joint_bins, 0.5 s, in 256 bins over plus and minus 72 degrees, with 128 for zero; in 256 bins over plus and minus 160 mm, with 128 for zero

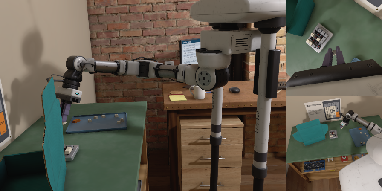R joints 65 88 -78 93 -88 76 -2, 832 -127 107, 37 25 -90, 50 -86 -3, 13. Torso joints 603. Base. Camera 832 965 475, -29 -92 -27, -95 31 -5

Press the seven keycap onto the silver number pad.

105 114 136 103 145 130 64 1 129 128 128 128
